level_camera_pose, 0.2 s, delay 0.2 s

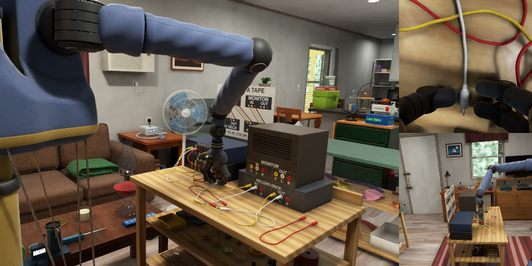R 95 509 1455, 1 100 1, -75 0 66, 22, tips 0 -22 159, 15 22 160, -15 22 160. Base. Camera 1319, 1 18 98, 100 -3 0
R524627614501600501425500566022t500500500i500500500m500500500 B500500500

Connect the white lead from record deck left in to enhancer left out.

R524630614501600501425500566022i500501499m500501500
